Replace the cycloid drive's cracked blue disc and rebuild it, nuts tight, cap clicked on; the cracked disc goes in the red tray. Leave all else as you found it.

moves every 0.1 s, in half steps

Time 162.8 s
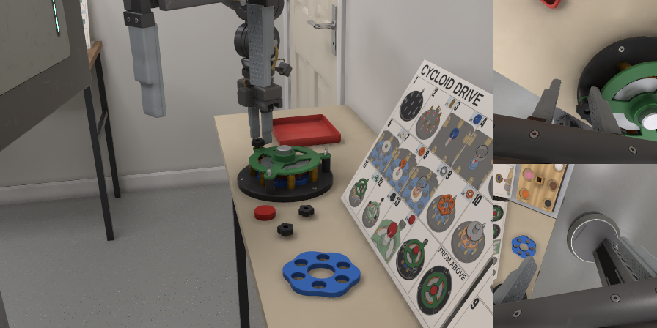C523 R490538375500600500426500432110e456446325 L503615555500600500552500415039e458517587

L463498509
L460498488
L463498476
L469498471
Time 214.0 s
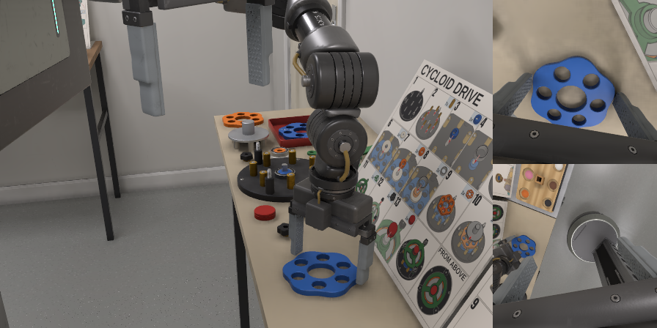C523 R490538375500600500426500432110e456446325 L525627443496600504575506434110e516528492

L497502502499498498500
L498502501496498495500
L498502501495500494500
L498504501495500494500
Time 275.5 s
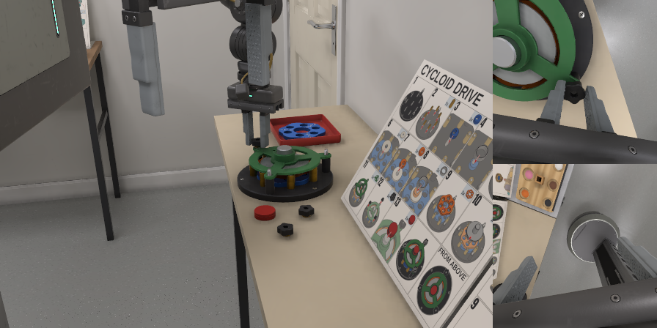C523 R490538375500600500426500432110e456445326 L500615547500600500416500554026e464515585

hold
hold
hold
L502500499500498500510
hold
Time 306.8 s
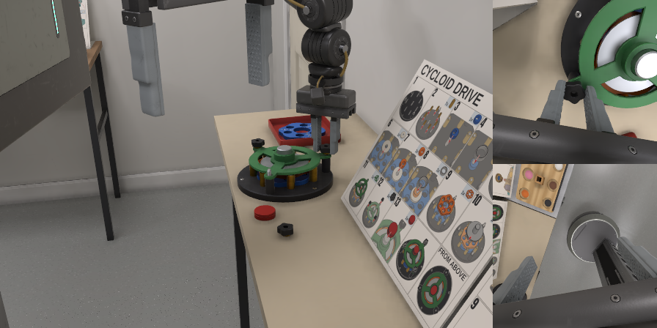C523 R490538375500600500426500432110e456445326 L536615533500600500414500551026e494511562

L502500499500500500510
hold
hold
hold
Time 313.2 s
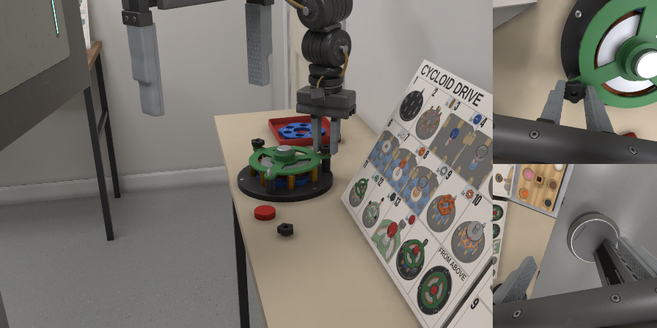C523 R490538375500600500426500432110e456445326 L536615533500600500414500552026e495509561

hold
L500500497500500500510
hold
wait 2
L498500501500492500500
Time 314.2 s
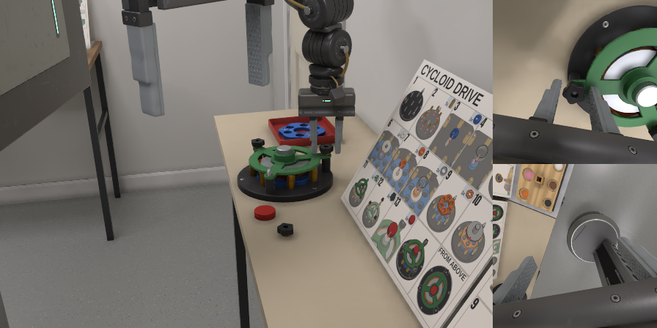C523 R490538375500600500426500432110e456445326 L536615532500600500400500500036e494512562

L500500500500386500500
L500500497500386500500e495512504
L499500498500386500500
L502498499500386500500
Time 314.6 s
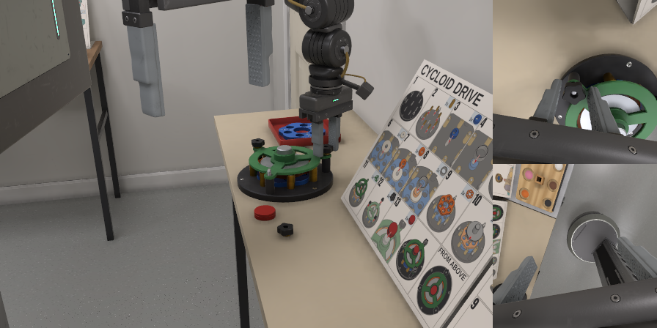C523 R490538375500600500426500432110e456446326 L536615532500600500432500426036e493515563

L500498500500384500500
L500500500500386500500
L500500500500386500500e497506502
L500500500500386500500
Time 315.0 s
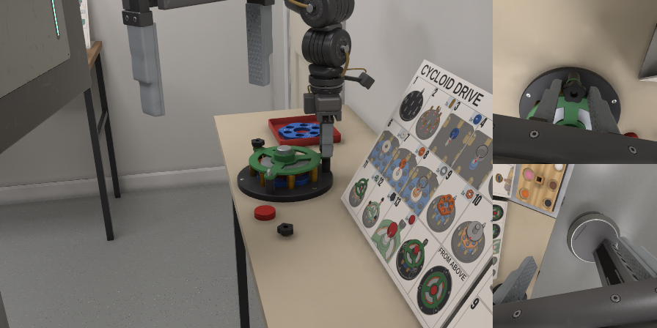C523 R490538375500600500426500432110e456446326 L536615532500600499499499400036e492518564

L502500499501384502500
L501502502501386502500
L500500500500384500500
L498500501500386500500
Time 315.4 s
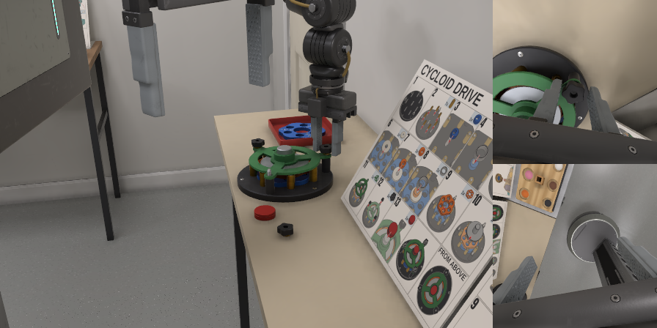C523 R490538375500600500426500432110e456446326 L536615532500600500581500441036e491521565

L500500500500388500500e500508500
L500500500500386500500
L500498500500384500500
L498500501500384500500
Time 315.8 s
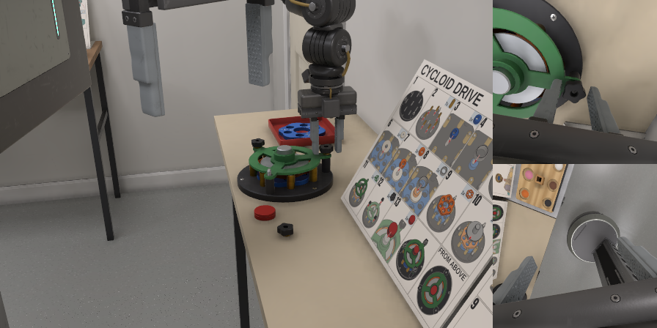C523 R490538375500600500426500432110e456446326 L536615532500600500598500520036e491523565

L500500503500384500500e500498500
L501500502500386500500
L500500500500386500500
L497500500500392500500e498502501
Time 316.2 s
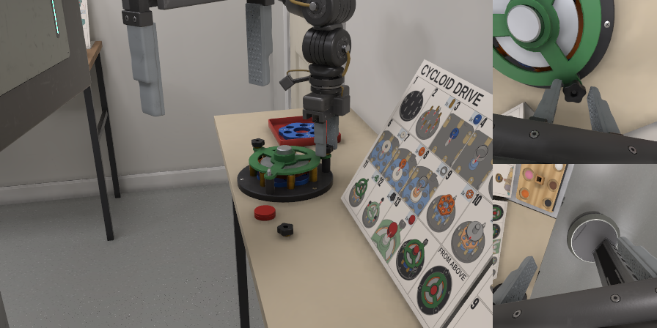C523 R490538375500600500426500432110e456445326 L536615533500600500551500586036e490525565

L498500501500432500500
L500498500498474501500
hold
L500500500500500500464
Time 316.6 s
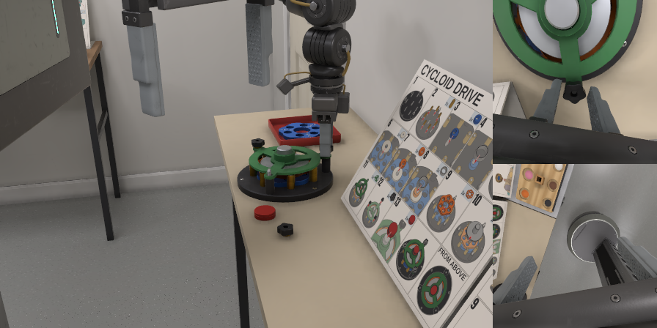C523 R490538375500600500426500432110e456445326 L536615533500600500522500598036e490524565

hold
hold
hold
L499500498500508500500
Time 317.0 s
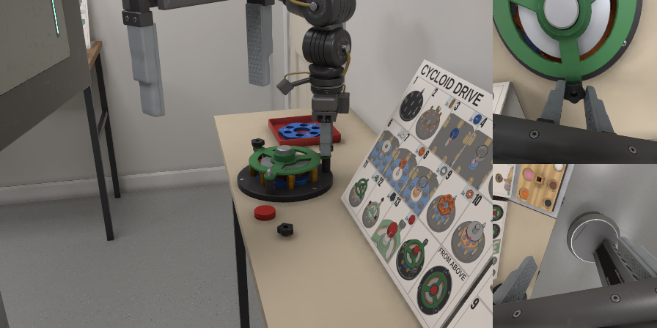C523 R490538375500600500426500432110e456445326 L536615533500600500522500598026e490524565

L499500498500548500500
L499500498500590500500e502488499
L499500498500610500500
L499500498500614500500
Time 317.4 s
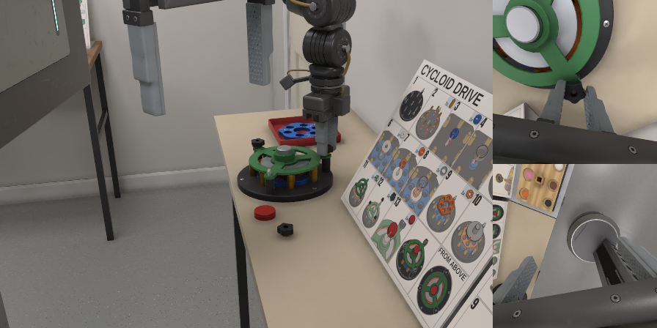C523 R490538375500600500426500432110e457445326 L536615533500600500568500573026e491522565

L499500498500616500500e507488497
L499500498500616500500
L499500498500614500500
L499500498500614500500e506482495
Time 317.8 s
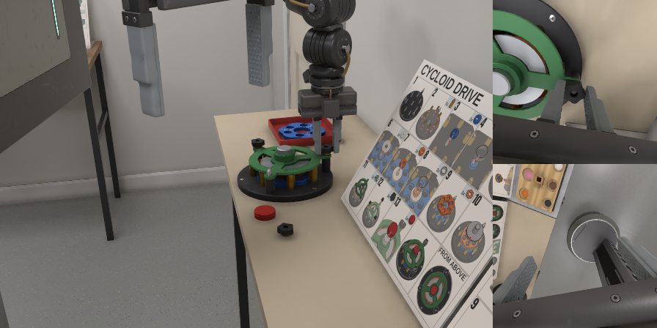C523 R490538375500600500426500432110e456446326 L536615532500600500600500508026e492520564

L500500500500614500500
L500500500500616500500
L500500500500614500500
L500500500500614500500
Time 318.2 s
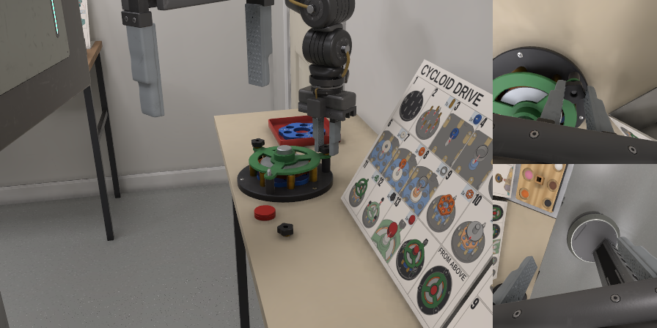C523 R490538375500600500426500432110e456445326 L536615532500600500573500431026e493517564

L500500500500616500500e508480494
L500500500500616500500
L500500500500614500500
L500500500500614500500
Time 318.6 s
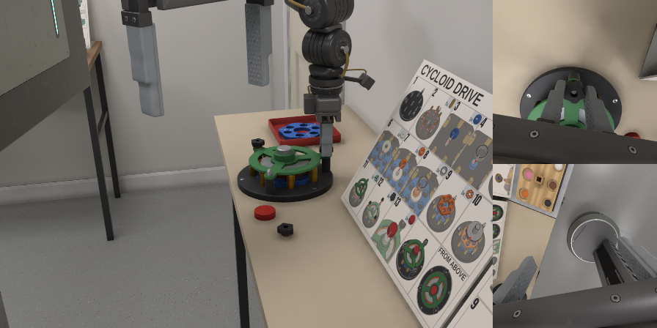C523 R490538375500600500426500432110e456445326 L536615532500600500487500401026e494514562

L500500500500614500500
L500500500500616500500e501496502
L500500500500616500500
L500500500500616500500
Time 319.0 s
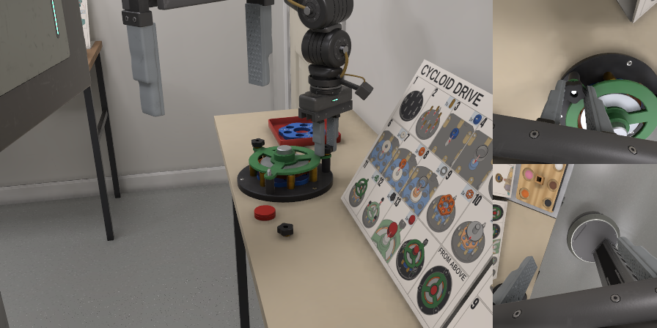C523 R490538375500600500426500432110e456445326 L535615532500600500424500435026e494512562

L500500500500616500500e500498503
L502500499500614500500
L502500499500614500500
L502500499500606500500
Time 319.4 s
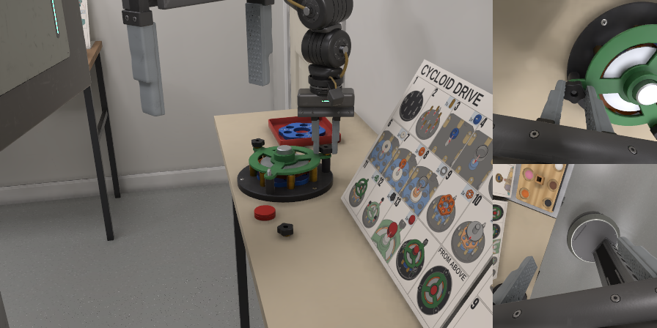C523 R490538375500600500426500432110e456445326 L535615533500600500403500523026e494511561

L502500499500568500500
L502500499500526500500
hold
hold
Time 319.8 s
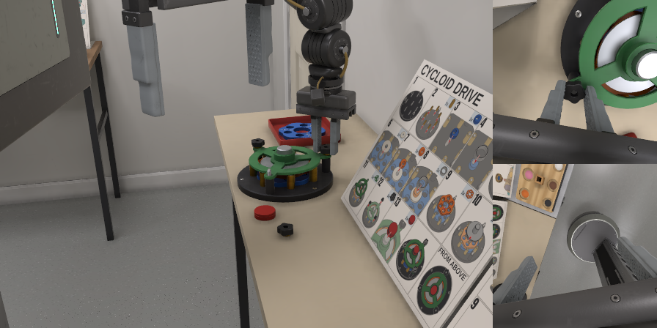C523 R490538375500600500426500432110e456445326 L536615533500600500414500552026e495510561

L500500497500500500510
hold
hold
hold
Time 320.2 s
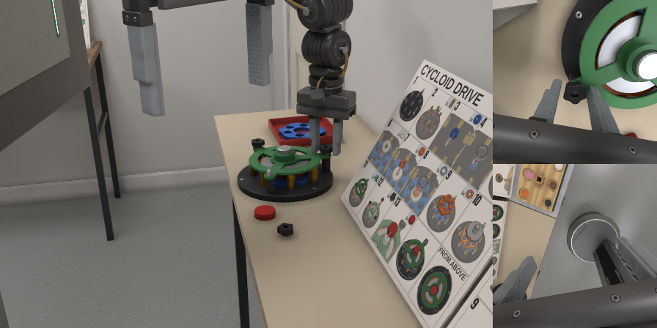C523 R490538375500600500426500432110e456445326 L536615532500600500414500552036e495510561

L500500500500492500500
L498500501500452500500
L498500501500410500500
L498500501500390500500
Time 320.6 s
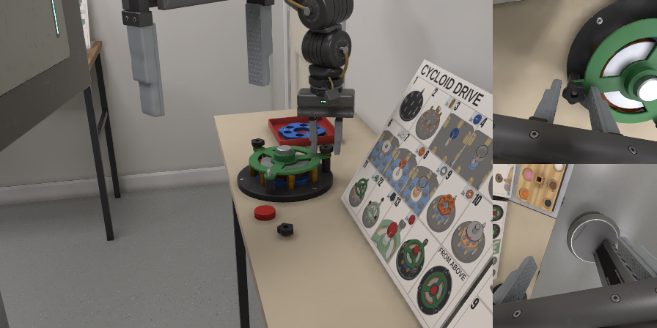C523 R490538375500600500426500432110e456445326 L536615532500600500401500511036e494512562

Re500500500 L500500500499386498500e495512507
L499500498500384500500
L500498497500384500500
L500500500500384500500
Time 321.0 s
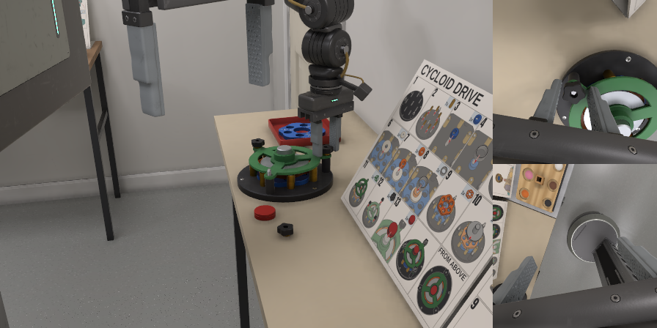C523 R490538375500600500426500432110e456445326 L536615532500600500419500442036e493514563

L500500500500386500500
L500500500500386500500
L502500499500386500500e498508501
L500500500500384500500
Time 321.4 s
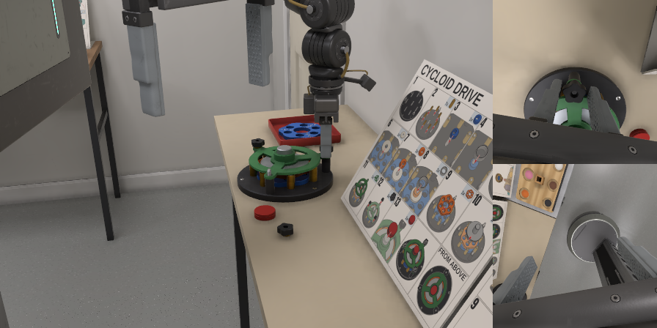C523 R490538375500600500426500432110e456445326 L536615532500600500499500400036e492518564

L502498499500386500500
L501500502500384500500
L501500502500384500500
L500500500500386500500
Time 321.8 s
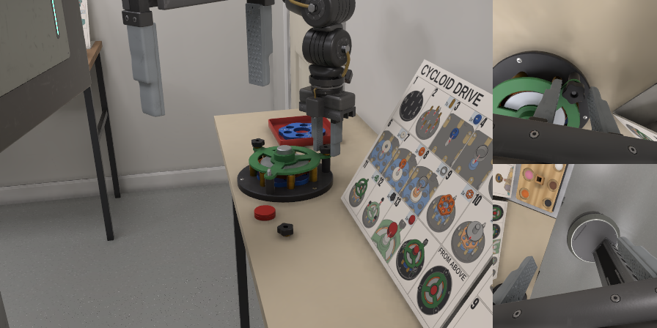C523 R490538375500600500426500432110e456446326 L536615532500600500574500432036e491521565

L500500500500386500500e500508500
L500500500500384500500
L500500500500384500500
L498500501500384500500
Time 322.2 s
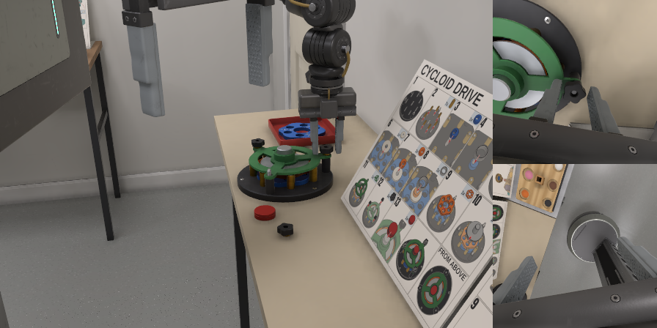C523 R490538375500600500426500432110e456445326 L536615532500600500600500500036e491523565

L498500501500386500500
L501500502500384500500e502496499
L500500500498386501500
L500498500500386500500
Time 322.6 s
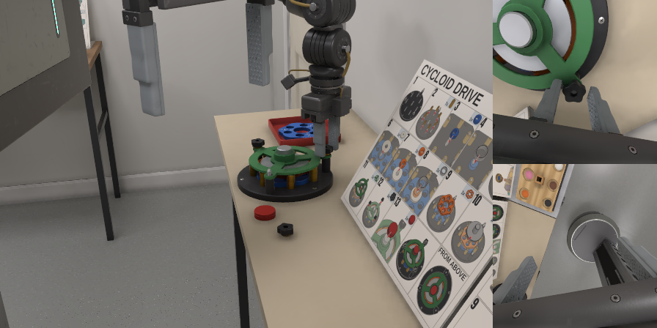C523 R490538375500600500426500432110e456445326 L536615533500600500560500580036e490524565

L497500500500392500500e498504501
L498500501500432500500
L500498500500474500500
hold
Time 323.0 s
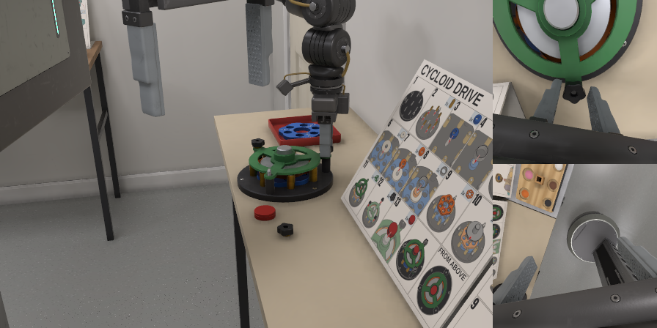C523 R490538375500600500426500432110e456445326 L536615533500600500522500598036e490525565

L499500498500500500464
L500500500
hold
hold
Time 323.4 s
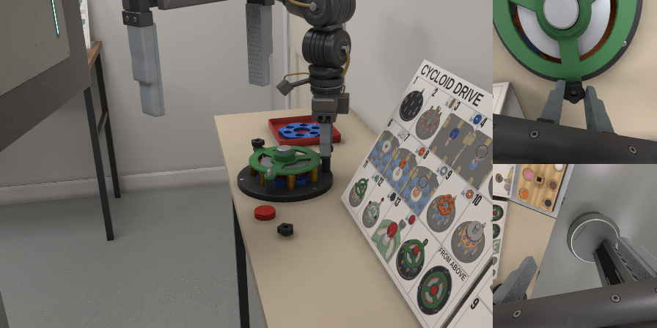C523 R490538375500600500426500432110e456445326 L536615533500600500522500598027e490525565

hold
hold
L499500498498508501500
L499500498498548501500
L500500497500590500500e502486499
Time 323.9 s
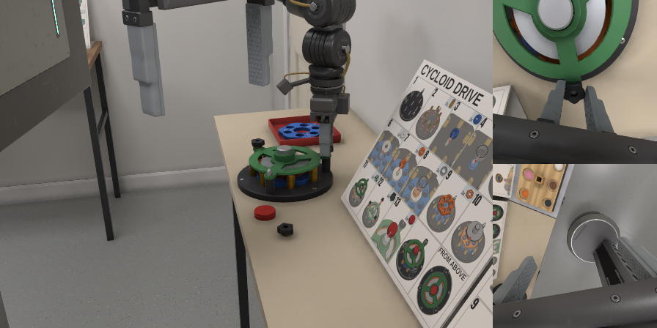C523 R490538375500600500426500432110e456445326 L536615533500600500535500594026e490524565

L500500497500610500500
L500500497498614501500
L499500498498614501500
L499500498500614500500e507484497
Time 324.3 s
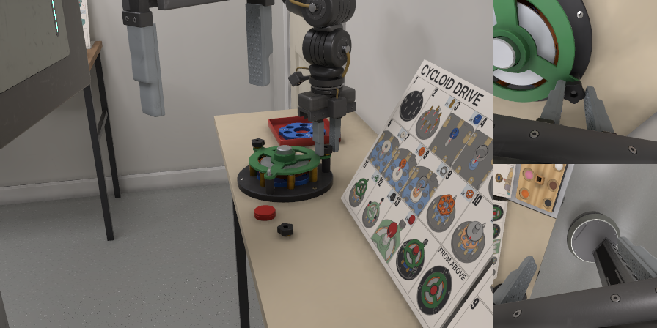C523 R490538375500600500426500432110e456445326 L536615533500600500592500538026e491522565

L499500498500616500500
L499500498500616500500
L499500498500616500500
L499500498500614500500e506482495
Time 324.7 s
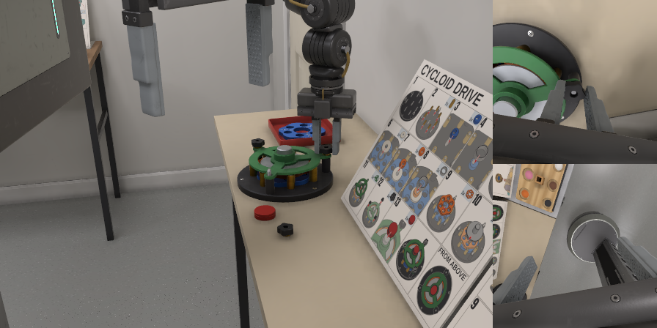C523 R490538375500600500426500432110e456445326 L536615532500600500590500457026e492519564

L499500498500616500500
L500500500500614500500
L500500500500616500500
L500500500500616500500
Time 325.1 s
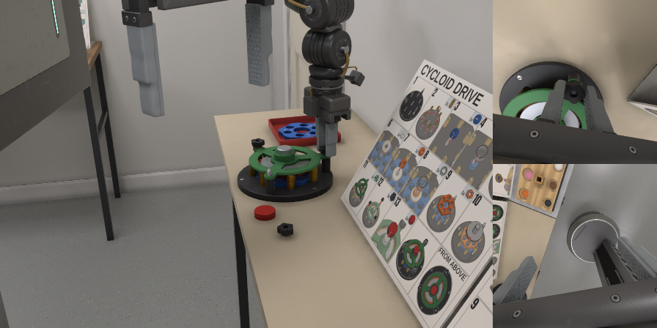C523 R490538375500600500426500432110e456445326 L536615532500600500538500408026e493516563

L500500500500614500500e508480494
L500500500502616499500
L500500500502614499500
L500500500502616499500e502496499
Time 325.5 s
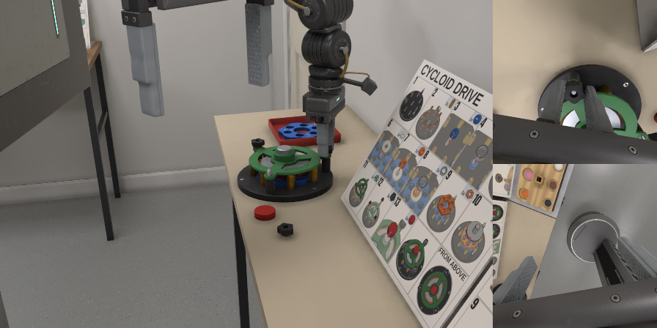C523 R490538375500600500426500432110e456446326 L536615532500600500448500415026e494512562

L500500500500616500500
L500500500500616500500e500502503
L500500500500616500500
L500500500500614500500
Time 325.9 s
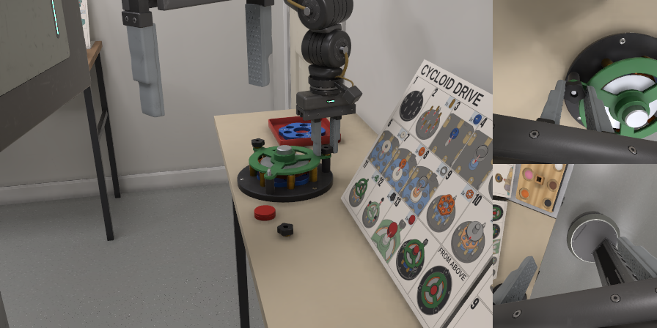C523 R490538375500600500426500432110e456446326 L535615532500600500404500471026e494512562

L500500500500616500500
L502500499500608500500
L502500499500570500500
hold
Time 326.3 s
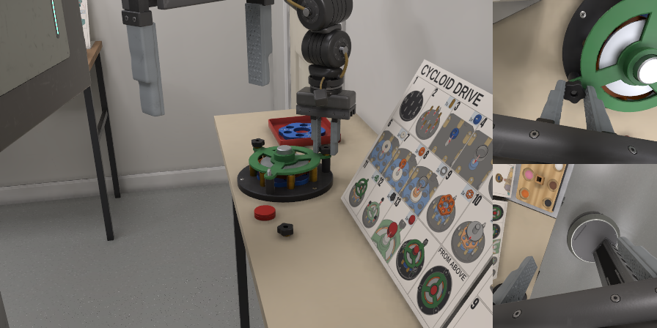C523 R490538375500600500426500432110e456445326 L536615533500600500411500545027e495510561

hold
hold
L500500497500504500516
hold
hold
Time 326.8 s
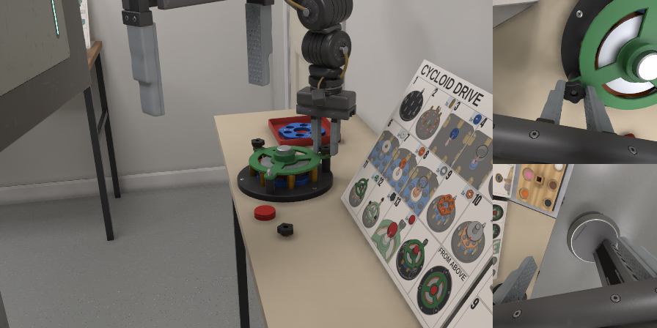C523 R490538375500600500426500432110e456445326 L536615533500600500414500550029e495510561

hold
hold
hold
L498500501500478500500
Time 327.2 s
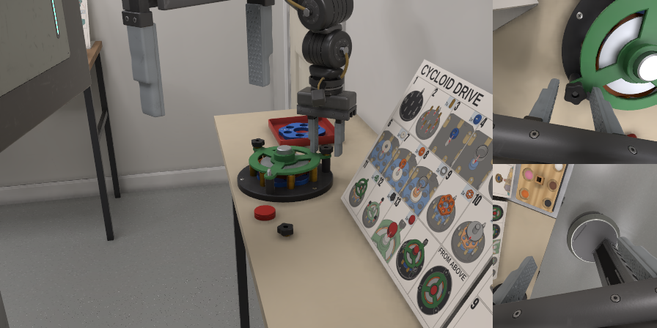C523 R490538375500600500426500432110e456445326 L536616532500600500414500551043e495510561

L498498501500436500500
L500500500500406500500
L500500500500396500500
L501500502500392500500
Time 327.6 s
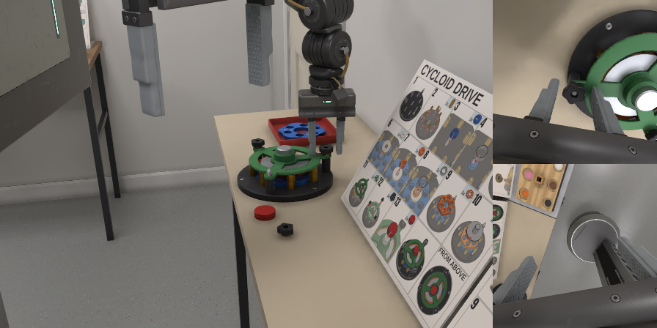C523 R490538375500600500426500432110e456445326 L536615532500600500400500495043e494513562

L498500501500394500500
L500500500500394500500
L500500500500394500500e495508504
L500500500502394499500
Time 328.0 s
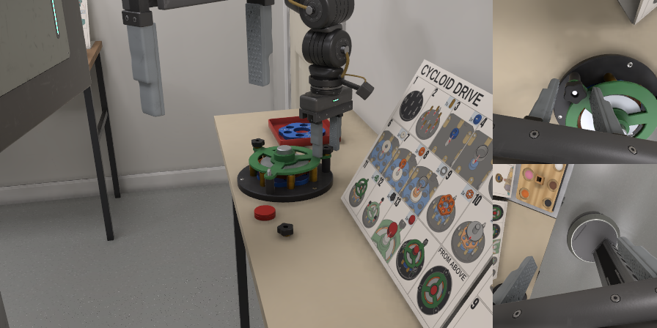C523 R490538375500600500426500432110e456446326 L536616533500600500432500426043e493516563

L500500500502394499500
L500500500500394500500
L500500500500394500500
L500500500500394500500
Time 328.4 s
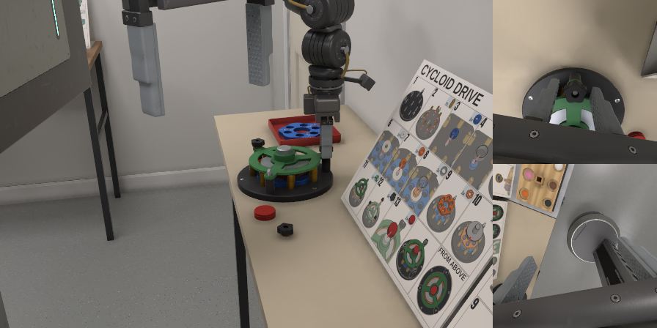C523 R490538375500600500426500432110e456446326 L536615533500600500503500400043e492519564

L500500500500394500500e498510501
L499500498500392500500
L499498498500394500500
L497490500500408500500
